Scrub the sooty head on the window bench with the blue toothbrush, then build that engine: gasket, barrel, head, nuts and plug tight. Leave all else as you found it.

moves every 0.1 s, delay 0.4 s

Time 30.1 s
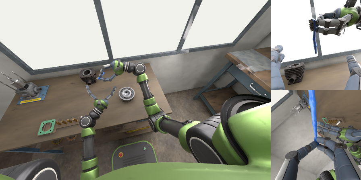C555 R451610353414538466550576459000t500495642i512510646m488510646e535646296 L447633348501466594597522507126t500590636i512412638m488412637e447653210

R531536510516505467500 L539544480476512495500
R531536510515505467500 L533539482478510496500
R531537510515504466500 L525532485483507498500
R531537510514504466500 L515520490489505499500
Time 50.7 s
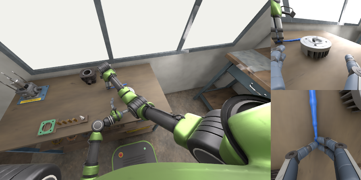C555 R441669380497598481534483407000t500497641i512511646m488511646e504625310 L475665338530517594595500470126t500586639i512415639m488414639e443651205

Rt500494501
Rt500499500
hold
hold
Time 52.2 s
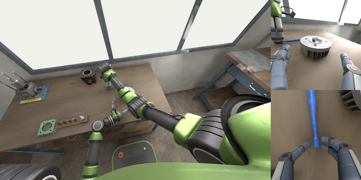C555 R441669379497598481534483407026t500478645i512521647m488521647e505625310 L475665338530517594595500470126t500576646i512426646m488425646e443651205

R501476500 L459482495484495501500t500490499i500512500m500512500
R501472499 L448479494480492501500t500490499i500511500m500511500
R501472500 L441478492478489501500t500489500i500512500m500512500
R501477499 L439479489477486501500t500488500i500512500m500512500
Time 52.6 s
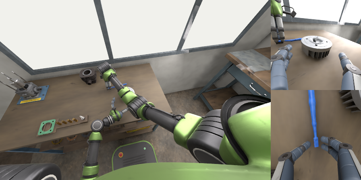C555 R441667379497598481534483407026t500478645i512521647m488521647e504625310 L472663338529522593596499471116t500568646i512435647m488434647e445651205

R501485499 L438480487478484501500t500488500i500512499m500511500
L438481485479482501500t500489497i500512494m500512494
L438482484481480501500t500488492i500512489m500512490
L439483482482478500500t500487485i500512486m500513485
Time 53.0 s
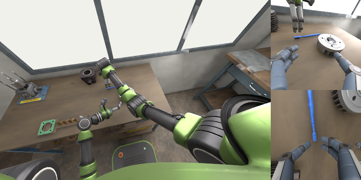C555 R441657380497598481534483407026t500478645i512521647m488521647e503623311 L449656335516548586599494485085t500552646i512451647m488450647e451653210

L440484480483477500500t500488487i500511490m500511489
L440485479484476499500t500489492i500510495m500510494
L440486478485475499500t500489497i500509498m500510498
L440488477485474499500t500494499i500506499m500506499
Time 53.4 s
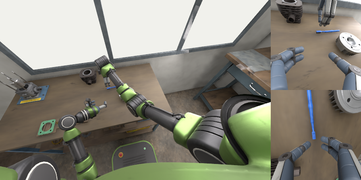C555 R441656379497598481534483407026t500478645i512521647m488521647e503622311 L427651329497567574599493510051t500536635i512468634m488467634e451654219

L441490475486472498500t500495500i500504500m500505500
L441491474487471497500t500496498i500504499m500503499
L442494473488470495500t500498500i500502500m500501500
L443498472488469493500t500499500
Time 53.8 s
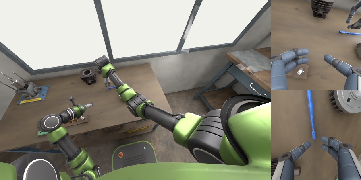C555 R441656379497598481534483407026t500478645i512521647m488521647e503622311 L405647321479579557592496540031t500525630i512477631m488477630e447656229

L445503471489468490500
L447507471490467488500
L451512470492466486500
L455516470493466485500
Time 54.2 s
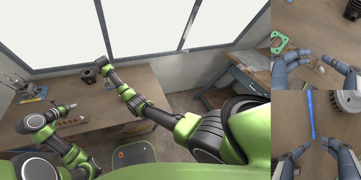C555 R441656379497598481534483407026t500478645i512521647m488521647e503623311 L384645311468588534571498571026t500522629i512479631m488479630e438656238

L458518470495466485500
L461519470495466484500
L463520470496466484500
L465521471497467485500
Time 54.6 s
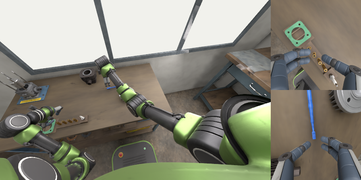C555 R441656379497598481534483407026t500478645i512521647m488521647e503623311 L368650301474595515541497591026t500522629i512479631m488479630e430655242

L470518474498471487500
L477514479499477490500
L486508487499486494500
hold
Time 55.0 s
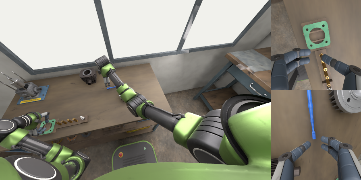C555 R441656379497598481534483407026t500478645i512521647m488521647e504623311 L355657291490600502500498600026t500522629i512479631m488479630e423653243

hold
hold
hold
hold
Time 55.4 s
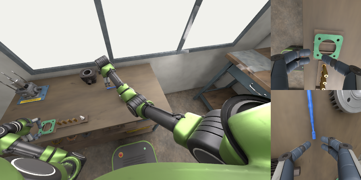C555 R441656379497598481534483407026t500478645i512521647m488521647e504623311 L349661285500600500479500598026t500522629i512479631m488479630e420653242

L501499499
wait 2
L501506498
R502499499 L501514498500499500500
L501522498
L500524498501499500500
